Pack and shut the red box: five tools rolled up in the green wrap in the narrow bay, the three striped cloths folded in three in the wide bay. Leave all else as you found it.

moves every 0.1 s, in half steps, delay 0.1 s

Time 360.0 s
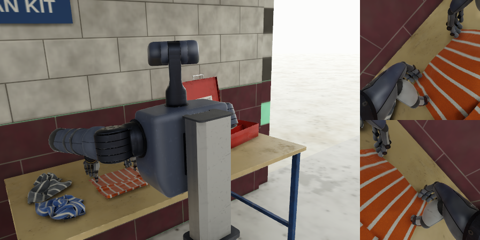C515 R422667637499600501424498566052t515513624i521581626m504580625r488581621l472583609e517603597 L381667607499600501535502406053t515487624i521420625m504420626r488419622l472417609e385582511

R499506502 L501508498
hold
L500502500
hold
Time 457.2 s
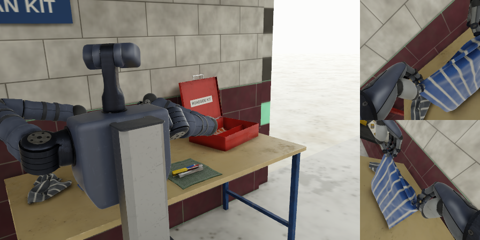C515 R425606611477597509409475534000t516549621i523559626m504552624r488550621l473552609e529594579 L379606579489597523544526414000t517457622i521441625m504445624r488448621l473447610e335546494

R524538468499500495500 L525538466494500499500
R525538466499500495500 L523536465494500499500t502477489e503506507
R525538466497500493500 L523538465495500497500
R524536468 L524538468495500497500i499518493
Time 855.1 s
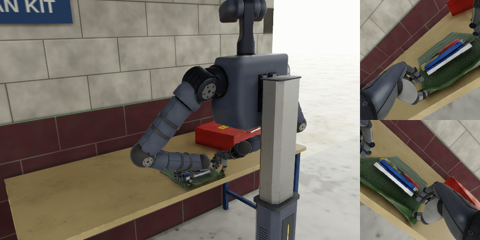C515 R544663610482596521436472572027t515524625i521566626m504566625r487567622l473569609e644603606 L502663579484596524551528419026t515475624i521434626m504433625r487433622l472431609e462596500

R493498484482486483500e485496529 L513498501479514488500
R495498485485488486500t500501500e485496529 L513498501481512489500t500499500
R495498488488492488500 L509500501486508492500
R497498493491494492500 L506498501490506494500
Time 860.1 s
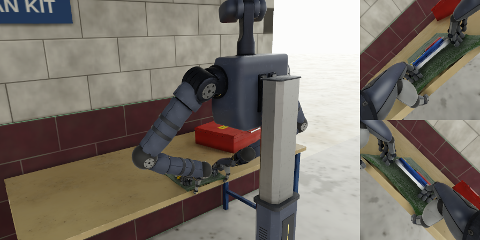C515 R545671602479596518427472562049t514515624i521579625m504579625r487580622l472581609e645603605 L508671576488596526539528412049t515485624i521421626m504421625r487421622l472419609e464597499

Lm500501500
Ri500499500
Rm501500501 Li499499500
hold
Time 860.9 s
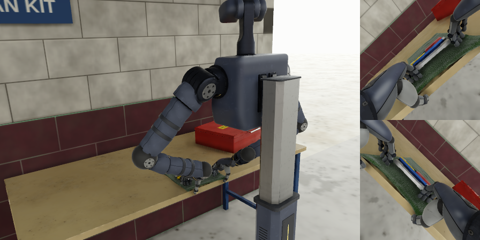C515 R545671602479596518427472562049t514515624i521579626m505579626r487580622l472581609e645603605 L508671576488596526539528412049t515485624i520421625m504421625r487421622l472419609e464597499

Rm499500500
Ri501500500 Li500500501
hold
hold
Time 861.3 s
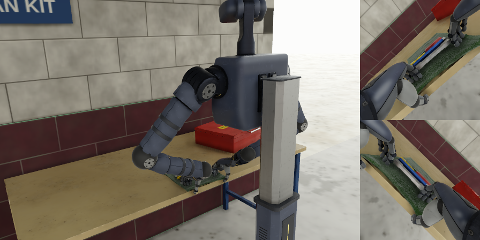C515 R545671602479596518427472562049t514515624i521578626m504579626r487580622l472581609e645603605 L508671576488596526539528412049t515485624i521421625m504421625r487421622l472419609e464597499

hold
Ri499500499m500500499 Li501500500
Lm499500500
hold
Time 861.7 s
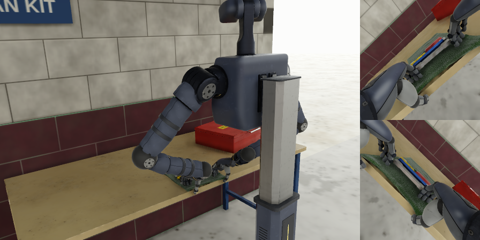C515 R545671602479596518427472562049t514515624i521579626m504579625r487580622l472581609e645603605 L508671576488596526539528412049t515485624i521421626m504421625r487421622l472419609e464597499

R504502498m500499500 L503502495i500501499
R506502494 L505502491
R507500492 L508500491
R507500492m500499501 L508500491m501501500
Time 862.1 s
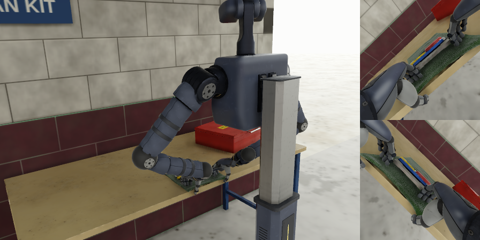C515 R546671601479596518427472562050t514515624i521580625m504580625r487580622l472581609e645603605 L509671576488596526539528412050t515485624i521421625m503420625r487421622l472419609e464597499

R505502491i500499501m500498501 L508500491e499500502
R505502491 L509500489i500500501
R506502490 L508502491
R508502491 L506502490
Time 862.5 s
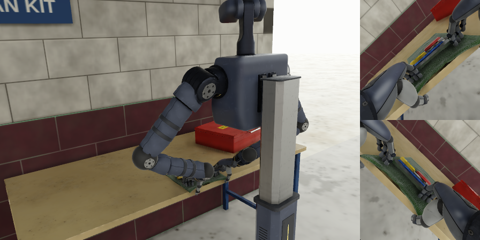C515 R547671600479596518427472562051t514515624i521580626m504581626r487580622l472581609e646603604 L511671574488596526539528412050t515485624i521421625m504420625r487421622l472419609e465598498

R508502491m501496499 L506500490m500502500
R507502492i501498500m501496499 L508500491
R503502495m500495499
Ri500498499
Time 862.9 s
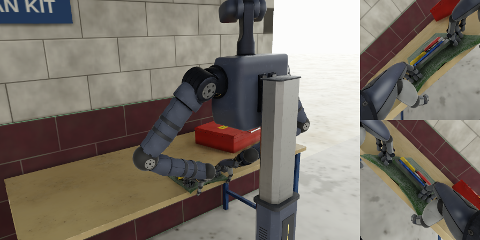C515 R548671598479596518427472562050t514515624i521580626m504580625r487580622l472581609e647603603 L512671572488596526539528412050t515485624i521420626m504420626r487421622l472419609e465598497

Lm500502499
Li499501499
R501502498502500501500t501499500m500497500l500501500 L499502497502500501500
R502504497507500509500i500500501e499500497 L498502496508500502500m500501500
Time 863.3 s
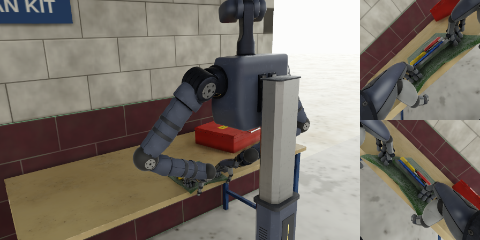C515 R548671598479596518427472562049t514515624i521578625m504579625r487580622l472581609e647603603 L512671571488596526539528412049t515485624i521421625m504421625r487421622l472419609e465598497

R504506498511500516500t500498500i500501500m500499500r500501500l500502500 L496502495513500505500t501498500i500501500r500504500l500504500
R504506498515500518500t500499500i500502500 L494500494515500506500t501494500i501503500r500505500l500505500
R502504497514500515500t500501500i500499500r500499500l500498500 L496500495515500506500t500497500m500503500r500502500l500501500
R500502500509500512500t500502500 L497502498511500504500t500495500i500502500m500502500r500503500l500503500
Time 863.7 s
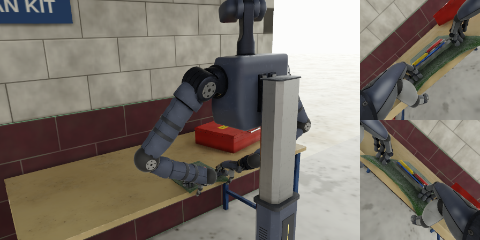C515 R549672598469591527431459559051t515513624i521580625m504579625r487580622l472583609e647603601 L511671571485592535538538416045t515482624i521423625m504422625r487425622l472423609e467598495

R499502502507500509500t500501500i500499500r500496500l500495500 L498500503510500503500t500501500i500500501m500500501r500501500l500501500
R500500504506500506500t500507500i500497500m500498500r500494500l500494500 L496500502509500505500t500497500i500501500m500501500r500503500l500503500
R500500504506500506500t500505500i500496500m500496500r500496500l500497500 L496500502509500505500t501490498i500506499m500503499r500503500l500503500
R500500504507500509500t500507499i500495500m500497500r500496500l500496500 L496502502511500504500t500497500i500505500m500505500r500501500l500501500
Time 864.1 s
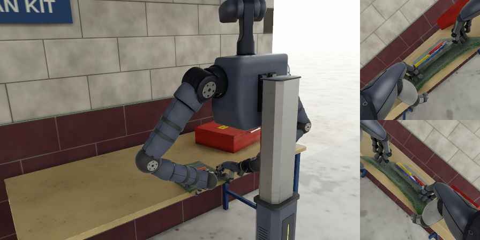C515 R548672599463587532433452557044t515518625i521577625m504577625r487575622l472576609e647603600 L510671571482589542536546419040t515479624i521425625m504424625r487427622l472425609e468599495

R499500502507500509500t499500500i500499500m500499500r500498500l500499500 L497502501513500505500t500496499i500503500m500502500r500502500l500502500
R499502502507500509500t500505500i500497500m500498500r500495500l501496500 L497502501512500507500t499503501i500499501r500501500l500501500
R498502503508500510500t501515497i500492499m500495499l501496500 L496502502512500507500t499499501i500504500m500505500r500503500l500504500
R500500504510500511500t500501500i500499500m500499500r500499500l500499500 L496502502515500506500m500504500
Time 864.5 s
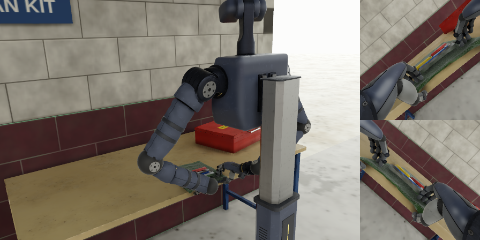C515 R548672599458583536437444554035t515523624i521572625m504574625r487571622l472573609e646604599 L509671572478584550534554423033t515476624i521428625m504427625r487430622l472427609e470601494

R500498504507500509500t500501500i500499500m500499500r500497500l500496500 L497500501511500504500t500497500i500504500m500504500r500503500
R499496502498500499500t500507498i500495499m500497499r500496500 L497496501500500500500t501496499i500502500m500501500
R498494503491500488500t502520494i500489497m500494498 L498494503489500496500t500499500i500501500l500501500e485492505
R498494503487500483500t502520493i499489497m500494498l500498500 L498494503484500493500t500498500i500501500r500504500l500505500
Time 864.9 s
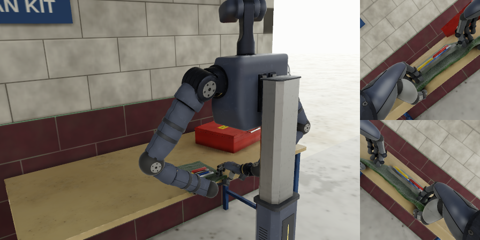C515 R548671600456582538438442553022t516531623i521566624m504570624r487567622l473569609e646604599 L509671572476582553533558425025t515472624i521433625m504432625r487433622l472430609e471601495

R496492507486500485500t501510497i500495499m500497500r500498500l500498500 L498494503482500492500t500501500r500501500l500502500
R493490508486500485500t499503500i500501501m500500501r500498500l500498500 L498492503482500492500t500498500i500501500r500504500l500504500
R492490509487500483500t499497502i500504502r500498500l500498500 L497492505482500492500t501493498i500504499m500502499
R493490508485502482500t499498501r500498500l500497500 L497494505480500490500t500499500i500501500m500504500r500499500l500499500
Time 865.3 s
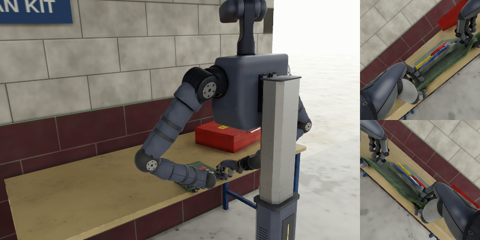C515 R548670600467590528431456558013t517536622i521561623m504566624r487564622l472566609e648603601 L509670572482589541536545418024t515471624i521434625m504432625r487436622l472434609e467599495

R496492507485500482500t499501501i500501501m500499501r500498500 L497494505480500490500t500496499i500503499m500501500r500501500l500501500
R496494507489500487500t499502500i500499500r500498500l500498500 L497494505485500494500t499504501i500499501m500499501r501500500l501500500
R497496505492500490500t500503499i500498499m500498500r500498500 L497496505490500497500t499499501i500503501m500504501r500503500l500503500
R497496505492500490500t500506498i500496499m500497499r500498500l500498500 L498496503491500495500t500499501m500504500r500502500l500502500
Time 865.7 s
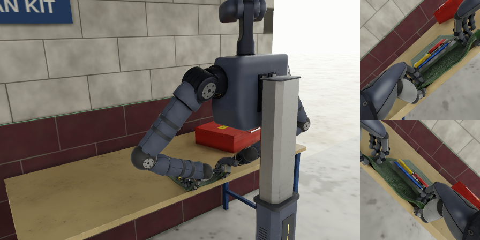C515 R547669601477595519428470562015t516534623i521563625m504566625r487562622l472564609e647602603 L508669573487595530539532414020t515470624i521436625m504433625r488437622l473435609e464596496

R498496503495500492500t500507498 L498496503493500496500m500505500
Lt501494499i500505499m500502499r500505500l500505500
Rr500499500 Lt500499500i500501500m500502500r501500500l501500500
R500500500t500498501i500500501l500499500 Lr500499500l500499500
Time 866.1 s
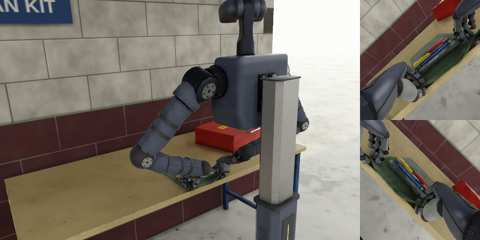C515 R547668601481597516426475563006t516540621i521559624m504563624r487560622l472562609e647602604 L508668574489596526539528412011t516465624i521441625m504439625r487441622l472439609e463596496

Ri500501501m500500501r500499500 Li500498500
Rt499497501r500499500 Ll500499500
R500500500r500499500l500499500
Rt500501500i500499500m500499500r500499500l500499500 Lt500498500i500502500m500501500r500506500l500506500
Rt500503499i500498499m500498499r500499500 Lt500493498i500504499m500502499
